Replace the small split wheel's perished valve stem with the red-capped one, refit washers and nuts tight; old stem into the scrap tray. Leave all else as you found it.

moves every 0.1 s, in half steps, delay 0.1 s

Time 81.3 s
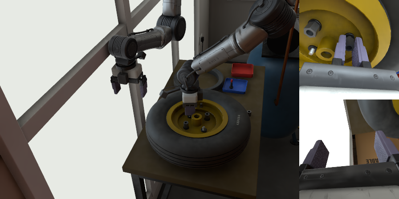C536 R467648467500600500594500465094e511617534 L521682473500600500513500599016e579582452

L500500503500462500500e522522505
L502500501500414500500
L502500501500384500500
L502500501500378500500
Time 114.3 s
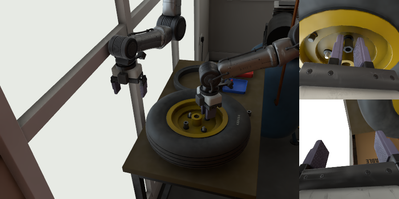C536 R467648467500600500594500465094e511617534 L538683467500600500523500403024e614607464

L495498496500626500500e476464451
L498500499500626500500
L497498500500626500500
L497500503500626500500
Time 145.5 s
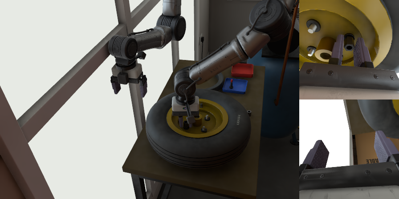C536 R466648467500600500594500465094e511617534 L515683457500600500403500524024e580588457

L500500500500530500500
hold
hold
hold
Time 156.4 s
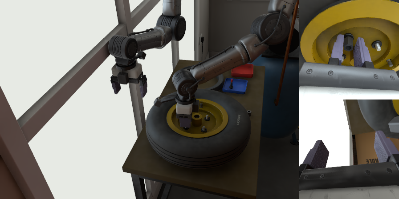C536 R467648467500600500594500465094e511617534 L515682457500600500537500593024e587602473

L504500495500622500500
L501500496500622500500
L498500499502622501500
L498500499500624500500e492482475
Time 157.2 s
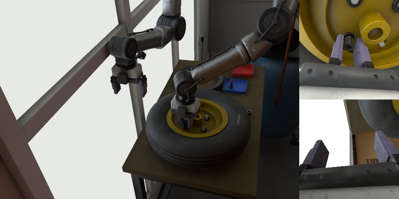C536 R467648467500600500594500465094e511617534 L515682456500600500585500448024e586596463

L497500503500622500500e488482487
L499500502500622500500
L500500503500624500500
L502500504500624500500
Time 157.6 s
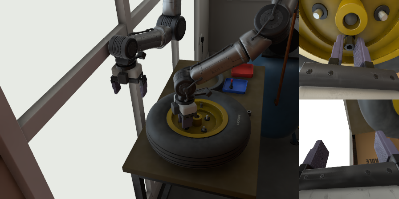C536 R466648467500600500594500465094e511617534 L514682457500600500515500401024e584593461

L503500503500622500500
L504500498500622500500e492484485
L503500497500622500500
L503498497500622500500
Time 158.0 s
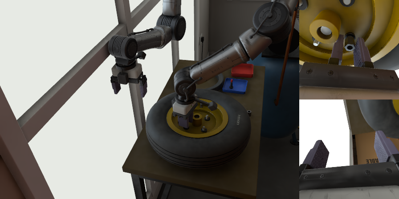C536 R467648467500600500594500465094e511617534 L515683457500600500434500425024e583590459

L501500498500624500500
L501500498500624500500
L498500499500622500500e488484492
L499500502500614500476
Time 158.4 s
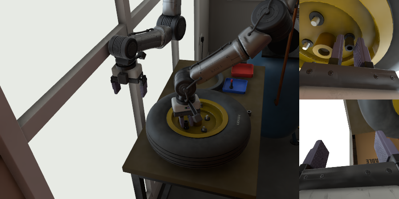C536 R467648467500600500594500465094e511617534 L515683457500600500400500502024e581588457

L501500498500576500500
hold
hold
hold
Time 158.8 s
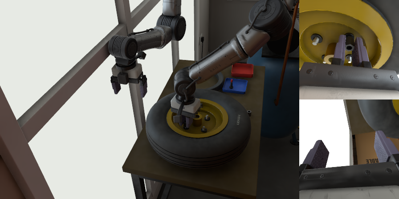C536 R466648467500600500594500465094e511617534 L515682457500600500416500554017e580586456

hold
L502500501500492500500
L502500501500452500500
L502500501500408500500
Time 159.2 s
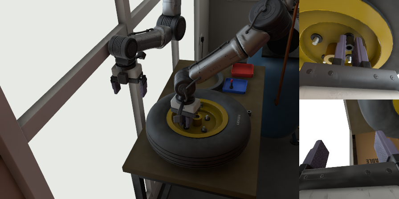C536 R466648467500600500594500465094e511617534 L515682457500600500415500553016e580586456

L502500501500382500500e507508504
L502500501500376500500
L502500501500376500500
L502500501500378500500
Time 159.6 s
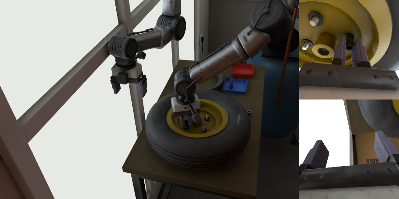C536 R466648467500600500594500465094e511617534 L515682457500600500402500482016e581588457

L502500501501378498500e508512506
L502500501501376498500
L502500501501376498500
L502500501501378498500
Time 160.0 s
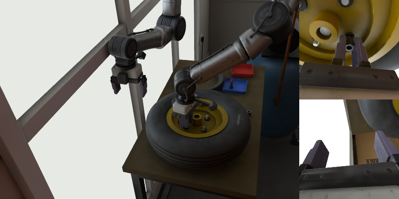C536 R466648467500600500594500465094e511617534 L515682457500600500451500413016e583591458

L502500501501378498500e507512511
L502500501501376498500
L502500501501376498500
L502500501500378500500
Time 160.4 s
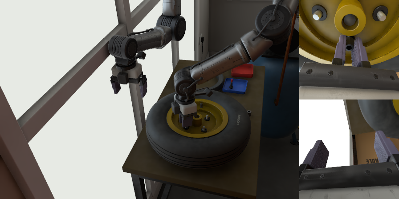C536 R466648467500600500594500465094e511617534 L515682457500600500535500406016e585594461

L502500501502378501500e507512514
L502500501502376501500
L502500501502376501500
L502500501502378501500
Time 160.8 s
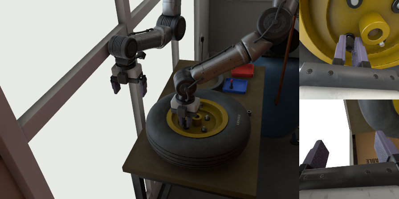C536 R466648467500600500594500465094e511617534 L515682457500600499594500467016e586597464

L502500501502378501500e506514518
L502500501502378501500
L502500501500376500500
L502500501500376500500
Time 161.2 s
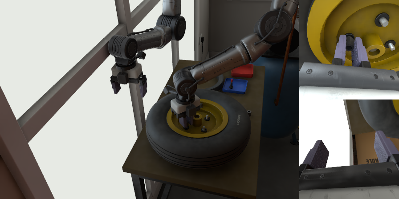C536 R466648467500600500594500465094e511617534 L515682457500600500591500541016e587600469

L502500501502376501500e503512521
L502500501500386500500
L502500501500426500500
L502500501500470500500
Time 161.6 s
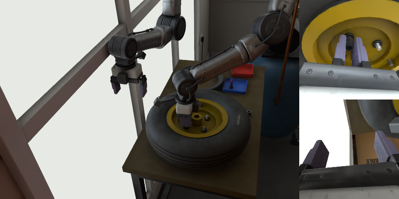C536 R466648467500600500594500465094e511617534 L515682457500600500518500598016e587602474

hold
hold
hold
L502500501500500500510
L502500501500500500508
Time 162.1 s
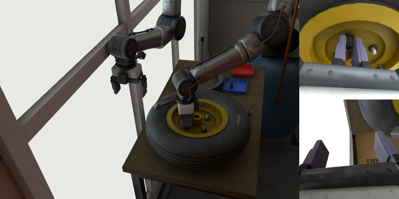C536 R466648467500600500594500465094e511617534 L515682457500600500504500600016e587602475

L502500501500502500500
hold
L498500499500510500500
L497500500500550500500
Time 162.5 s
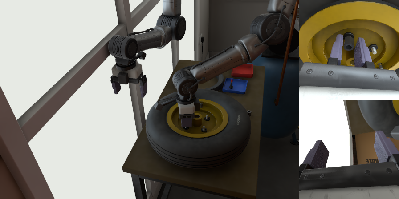C536 R467648467500600500594500465094e511617534 L515682457500600500505500600024e588603475

L497500500500596500500
L500500500502622501500e502488470
L501500498502626501500
L503500497500626500500
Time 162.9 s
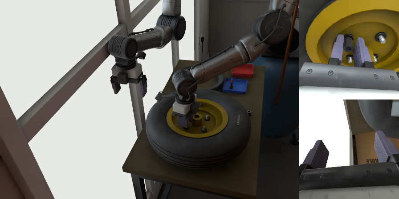C536 R466648467500600500594500465094e511617534 L515682457500600500566500575024e587601471

L501498498500626500500e496484473
L498500499500626500500
L500498494500626500500
L497500497502626501500
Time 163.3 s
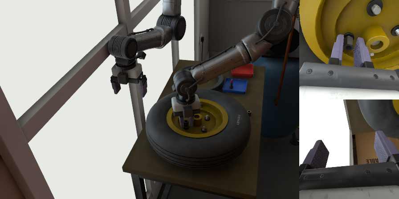C536 R467648467500600500594500465094e511617534 L515682456500600500600500496024e587598466

L497500500500626500500e491482479
L499500502500626500500
L499498502500626500500
L500500503500626500500
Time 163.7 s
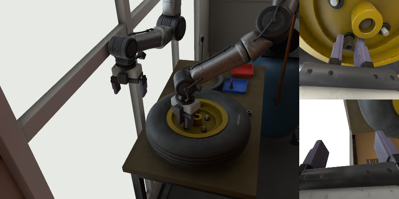C536 R466648467500600500594500465094e511617534 L515682456500600500559500419024e585595462

L503500503500618500476
L503500503500576500500
L503500500500532500500
hold
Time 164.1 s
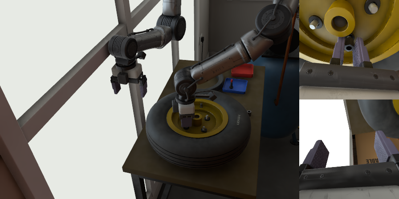C536 R467648467500600500594500465094e511617534 L515682457500600500496500400017e585593460

hold
hold
L500500500500490500500e495496496
L500500500500454500500
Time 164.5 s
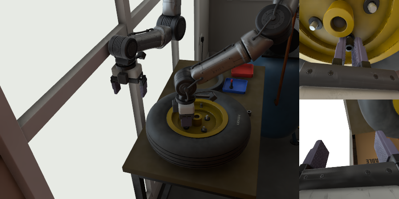C536 R466648467500600500594500465094e511617534 L515682457500600500495500400016e585593460

L500500500500412500500
L500500500500390500500
L500500500501386498500
L500500500500384500500e505512512
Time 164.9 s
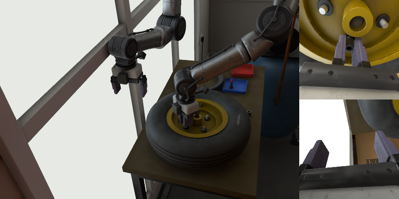C536 R467648467500600500594500465094e511617534 L515682457500600500553500415016e586594461

L500500500500384500500
L500500500500384500500
L501500498500384500500
L501500498502384501500e504512517
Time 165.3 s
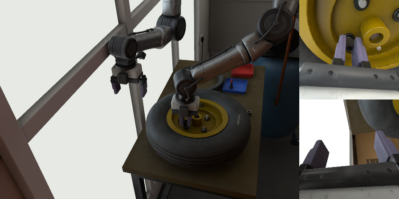C536 R466648467500600500594500465094e511617534 L515682457500600500598500482016e587597465

L501500498500384500500
L501498498500384500500
L503496500500384500500
L503494500500384500500e507514516
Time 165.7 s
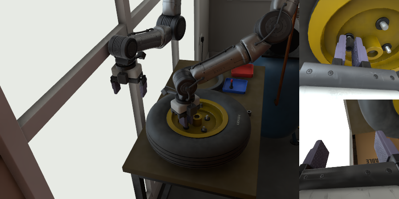C536 R466648467500600500594500465094e511617534 L515682457500600500580500560016e587600469

L503496500500392500500
L501498498500430500500
L503500500
hold
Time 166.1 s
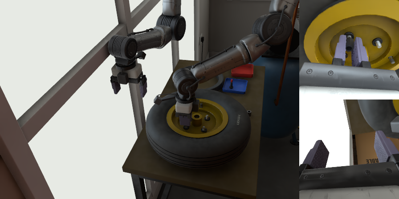C536 R466648467500600500594500465094e511617534 L515681457500600500531500595016e589602472

hold
L503488500
L503474500
L504462501
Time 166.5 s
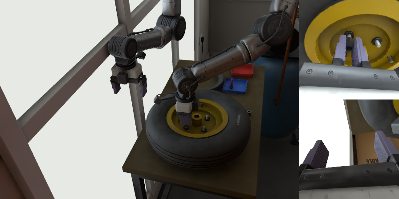C536 R466648467500600500594500465094e511617534 L515679457500600500530500595016e589602472

L503458505500504500500
L513464519500516500500e531508485
L527474536500532500500e544512485
L550486558501554498500e562518489
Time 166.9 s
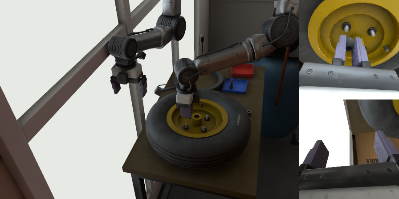C536 R466648467500600500594500465094e511617534 L517672459500600500537500593016e594604470

R503500500500500500460 L566496580501570498500e572520493
R510504501 L576502593500582500500e576518491
R523508498 L579502599500588500500e571512487
R541514498 L583500603501590498500e564506486
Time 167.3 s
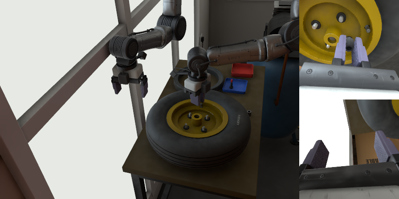C536 R468649467500600500594500465094e511617534 L530671476500600499578501563016e608607468

R559520495 L583500603501590498500e554500486
R576528494500496500500 L583502603501592498500e544498485
R589532494500490500500 L582506601501592498500e533496486
R595534494500482500500 L580516597500588500500e522498493
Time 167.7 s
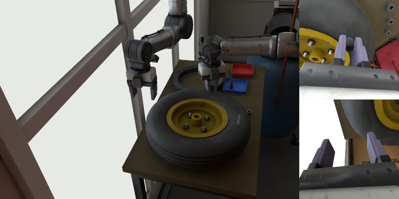C536 R481654466500600500594500466063e519618536 L548671497500600500600500503016e620608465

R596534495500474500500 L575530590500582500500e513500500
R596534495500466500500 L560554575501568498500e504506511
R595534494500458500500 L543574555501550498500e496510520
R595534494500454500500 L525590532500530500500e491514529
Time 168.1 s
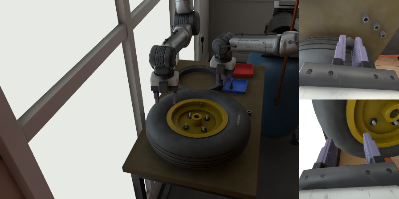C536 R501661465500600500599501486054e528618541 L562679514500600500587500451016e623608465

R593534493498454499500 L513594516502514501500e489516535
R586536495498456499500 L503590505e486514535
R572536496500456500500 L500580500e483512535
R552534497500460500500 L498560499e485510530
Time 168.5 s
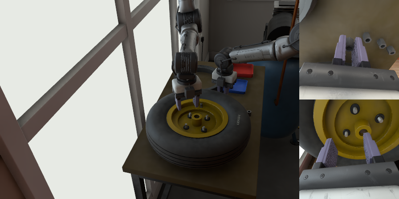C536 R519668464500600500598500518054e531618544 L564698517500600500582500443016e621611472

R534530497501466498500 L500542500e489508522
R517524499501476498500 L500524500
R505516497498486499500 L498512499
R501508498498494499500
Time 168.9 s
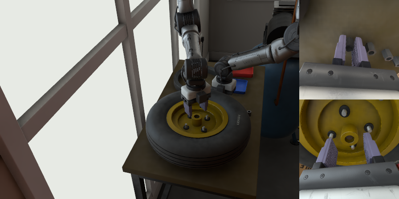C536 R525674463500600500592500539054e530618544 L564706517500600500582500443016e619613477

R499502502500498500500
hold
hold
L500500500
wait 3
R501508498 L500500500500500500510
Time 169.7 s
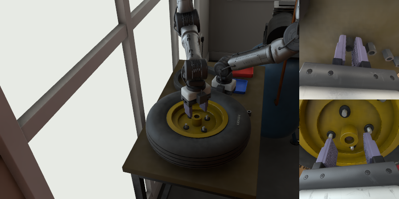C536 R525674463500600500591500541054e529618544 L564706517500600500582500443016e619613477

R500518497 L500500500500500500505
R500530497
R498536499
R500538500
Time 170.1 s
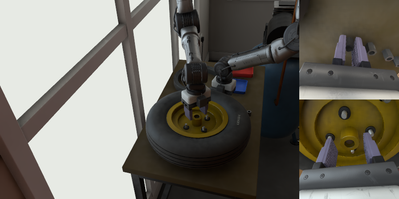C536 R525679463500600500591500541054e529618543 L564706517500600500582500443020e619613477

R500534500
R500526500
R500516500
hold
